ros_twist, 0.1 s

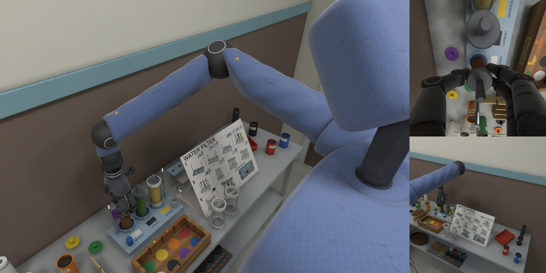R 708 196 994, 1 0 -100, -96 -27 -1, 31, tips 0 -26 177, 15 27 178, -15 27 178. Base. Camera -23 325 1822, 67 -47 -58, -56 -83 2

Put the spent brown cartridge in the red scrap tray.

twist: {linear: {x: 0.006, y: 0.001, z: 0.148}, angular: {x: 0.00, y: 0.00, z: 0.00}}
gripper: {position: 0.015}
thumb: {thumb_x: 0.000, thumb_y: 0.000, thumb_z: 0.000}
index: {index_x: 0.000, index_y: 0.000, index_z: 0.000}
middle: {middle_x: 0.000, middle_y: 0.000, middle_z: 0.000}
cmd_vel: {linear: {x: 0.000, y: 0.000}, angular: {z: 0.00}}
